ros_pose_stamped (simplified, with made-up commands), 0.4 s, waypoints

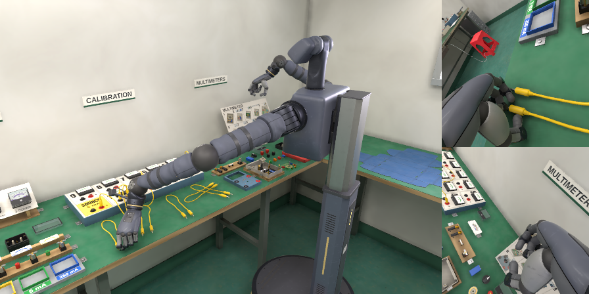R 476 -243 371, -8 19 -98, 93 37 0, 11, tips 17 28 106, 17 66 108, 7 44 74, -10 41 66, -21 40 59. L 410 726 -4, 0 0 -100, 46 -89 0, 13, tips 17 -27 106, 17 -67 107, 7 -43 74, -10 -40 66, -21 -39 60. Base. Camera -461 1250 776, 58 -72 -37, -78 -63 0
right_pose: {position: {x: 0.4757, y: -0.2432, z: 0.3710}, orientation: {x: -0.557, y: -0.824, z: -0.055, w: 0.085}}
right_gripper: {position: 0.0112}
right_thumb: {thumb_x: 0.0171, thumb_y: 0.0284, thumb_z: 0.1064}
right_index: {index_x: 0.0174, index_y: 0.0656, index_z: 0.1078}
right_middle: {middle_x: 0.0066, middle_y: 0.0436, middle_z: 0.0740}
right_ring: {ring_x: -0.0096, ring_y: 0.0405, ring_z: 0.0658}
right_little: {little_x: -0.0213, little_y: 0.0395, little_z: 0.0595}
left_pose: {position: {x: 0.4096, y: 0.7258, z: -0.0045}, orientation: {x: -0.972, y: -0.235, z: 0.001, w: 0.002}}
left_gripper: {position: 0.0131}
left_thumb: {thumb_x: 0.0172, thumb_y: -0.0270, thumb_z: 0.1061}
left_index: {index_x: 0.0173, index_y: -0.0669, index_z: 0.1072}
left_middle: {middle_x: 0.0066, middle_y: -0.0434, middle_z: 0.0741}
left_ring: {ring_x: -0.0098, ring_y: -0.0400, ring_z: 0.0658}
left_little: {little_x: -0.0215, little_y: -0.0388, little_z: 0.0596}
base: {forward: 0.0000, left: 0.0000, turn_left: 0.000}

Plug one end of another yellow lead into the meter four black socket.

right_pose: {position: {x: 0.4756, y: -0.2433, z: 0.3710}, orientation: {x: -0.558, y: -0.824, z: -0.056, w: 0.086}}
right_gripper: {position: 0.0102}
right_thumb: {thumb_x: 0.0171, thumb_y: 0.0291, thumb_z: 0.1059}
right_index: {index_x: 0.0176, index_y: 0.0649, index_z: 0.1075}
right_middle: {middle_x: 0.0066, middle_y: 0.0437, middle_z: 0.0741}
right_ring: {ring_x: -0.0096, ring_y: 0.0405, ring_z: 0.0655}
right_little: {little_x: -0.0209, little_y: 0.0396, little_z: 0.0590}
left_pose: {position: {x: 0.4099, y: 0.7252, z: -0.0050}, orientation: {x: -0.972, y: -0.235, z: 0.001, w: 0.001}}
left_gripper: {position: 0.0061}
left_thumb: {thumb_x: 0.0172, thumb_y: -0.0320, thumb_z: 0.1061}
left_index: {index_x: 0.0173, index_y: -0.0629, index_z: 0.1072}
left_middle: {middle_x: 0.0066, middle_y: -0.0435, middle_z: 0.0738}
left_ring: {ring_x: -0.0099, ring_y: -0.0409, ring_z: 0.0653}
left_little: {little_x: -0.0210, little_y: -0.0388, little_z: 0.0581}
base: {forward: 0.0000, left: 0.0000, turn_left: -0.001}
